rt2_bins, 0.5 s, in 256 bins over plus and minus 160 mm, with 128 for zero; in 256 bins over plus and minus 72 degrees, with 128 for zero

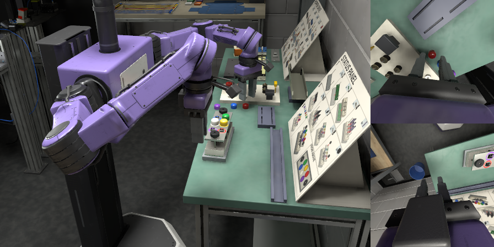R 421 -259 182, 0 0 -100, -6 100 0, 28. L 452 257 55, 0 0 -100, -61 -79 0, 36. Camera 662 -1039 672, -29 82 -49, 95 31 -4

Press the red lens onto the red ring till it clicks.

0 128 128 128 128 128 128 179 127 128 99 128 128 128 158
